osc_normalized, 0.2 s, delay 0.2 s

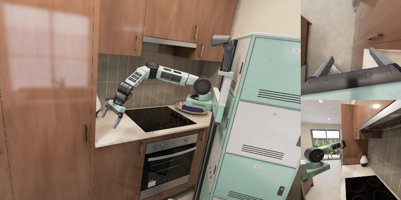R 736 296 1140, 33 21 -92, 87 -45 20, 110. Camera 294 1251 1618, 20 -94 -29, -96 -24 12

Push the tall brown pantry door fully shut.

done
